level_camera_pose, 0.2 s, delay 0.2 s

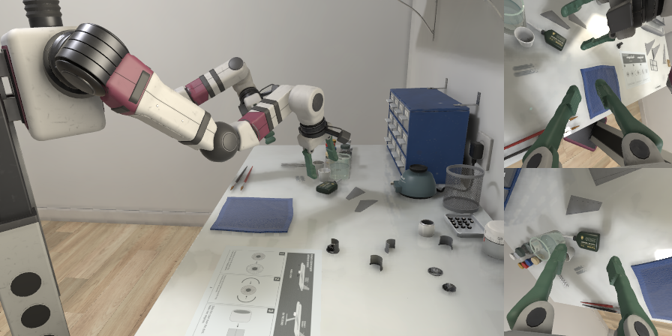R 171 349 986, 23 90 36, -77 40 -50, 68. L 31 281 1063, 35 70 -62, -10 -63 -77, 26. Camera 443, -2 33 94, 100 6 0
R543587496523590536423540450068 L508570516535570438490437423026

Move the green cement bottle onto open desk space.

R547591497524589540409535477068
